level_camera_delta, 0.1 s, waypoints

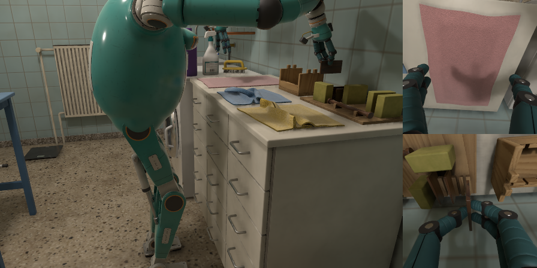R 488 123 1170, 40 91 8, -21 1 98, 1, tips 0 -10 145, 12 8 146, -12 8 146. L 107 102 1585, 14 99 4, -26 0 97, 126, tips 0 75 145, 12 -74 147, -12 -74 147. Base. Camera 1133, 0 34 94, 100 1 0

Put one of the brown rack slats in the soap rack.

R482483528500500501499t500512495i500492496m500490496 L500500499500499500500 B500500500
